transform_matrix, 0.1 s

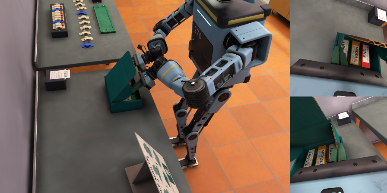R 488 -102 934, 92 -2 -38, -4 -100 -4, 2. L 482 112 954, 72 1 -69, 2 -100 2, 2. Base. Camera 714 1054 1876, -22 -67 -71, -97 24 6
right matrix: 0.383 -0.039 0.923 0.488 -0.048 -0.999 -0.022 -0.102 0.922 -0.036 -0.384 0.934; gripper: 0.002
left matrix: 0.693 0.025 0.721 0.482 0.029 -1.000 0.007 0.112 0.720 0.016 -0.693 0.954; gripper: 0.002
base: 0.000 0.000 0.000

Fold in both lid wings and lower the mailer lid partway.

right matrix: 0.239 -0.032 0.971 0.479 -0.040 -0.999 -0.023 -0.103 0.970 -0.033 -0.240 0.909; gripper: 0.000
left matrix: 0.573 0.012 0.819 0.469 0.025 -1.000 -0.003 0.110 0.819 0.022 -0.573 0.932; gripper: 0.000
